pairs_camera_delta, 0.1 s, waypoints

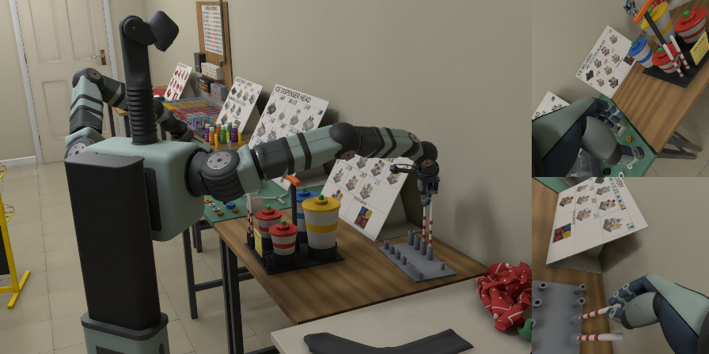R 471 73 1749, 5 95 31, 45 -30 84, 2, tips 13 31 104, 20 45 105, 5 46 105, -8 35 51. L -209 -27 2010, 5 94 33, -97 13 -22, 54, tips 13 -6 104, 18 -72 106, 3 -73 105, -10 -73 102. Base. Camera 813, -5 -95 -31

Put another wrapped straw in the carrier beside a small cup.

R: position x=-3 y=-44 z=-14 rotation rx=+0.1 ry=-0.1 rz=+0.2 grip=-2 thumb thumb_x=+0 thumb_y=+3 thumb_z=-1 index index_x=-1 index_y=-1 index_z=+0 middle middle_x=+0 middle_y=-1 middle_z=+0 ring ring_x=+0 ring_y=+0 ring_z=+0 | L: position x=+0 y=+0 z=+0 thumb thumb_x=+0 thumb_y=+0 thumb_z=+0 index index_x=+0 index_y=+0 index_z=+0 middle middle_x=+0 middle_y=+0 middle_z=+0 ring ring_x=+0 ring_y=+1 ring_z=+0 | base forward=+0 left=+0 turn_left=+0.0
